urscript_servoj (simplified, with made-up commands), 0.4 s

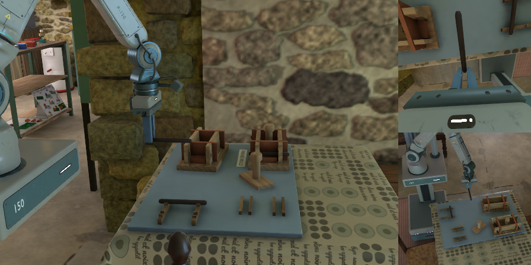R joints -68 32 -14 118 15 31 45, 307 380 873, 0 0 -100, -4 -100 0, 11. Torso joints 523. Camera 651 -784 1249, -17 94 -29, 99 17 -3
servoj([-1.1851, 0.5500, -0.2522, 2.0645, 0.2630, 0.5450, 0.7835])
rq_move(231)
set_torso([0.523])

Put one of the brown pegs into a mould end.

servoj([-1.2866, 0.6449, -0.2535, 1.8942, 0.2669, 0.6197, 0.9248])
rq_move(255)
